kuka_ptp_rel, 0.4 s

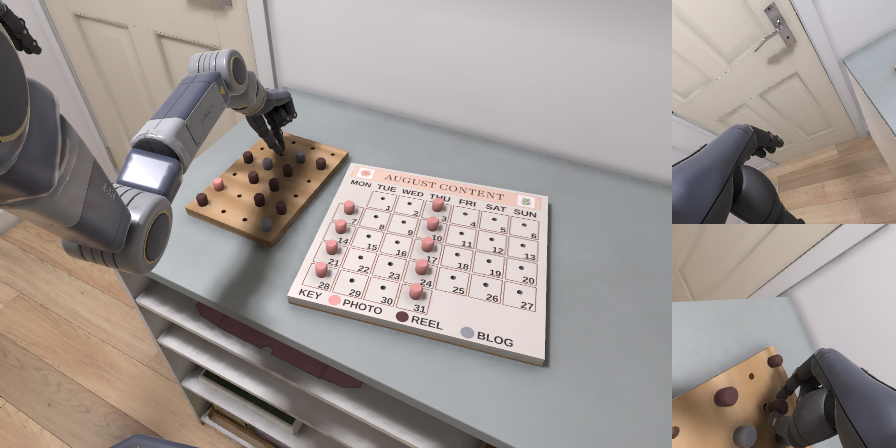R joints -18 35 20 58 -23 -53 -8, 649 -183 808, 4 -29 -96, 99 13 0, 5, tips 15 31 124, 16 59 125, 7 44 68, -9 40 60, -21 40 54. L joints 4 31 -2 108 2 -103 -1, 514 208 1006, 0 0 -100, -100 0 0, 96, tips 15 12 123, 21 -106 124, 4 -106 125, -13 -107 122, -28 -104 102. Torso joints 619. Base. Camera -80 -486 1353, 69 18 -70, 23 -97 -3

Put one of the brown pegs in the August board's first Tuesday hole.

R: PTP_REL {A1 2.58, A2 -2.32, A3 0.56, A4 8.99, A5 5.35, A6 -5.42, A7 -8.11}
R: GRIP(0.0)
R: SET_middle({middle_x 0.1, middle_y 0.1, middle_z -3.1})
R: SET_ring({ring_x -0.9, ring_y 1.1, ring_z -1.9})
R: SET_little({little_x -0.5, little_y 1.2, little_z -2.3})
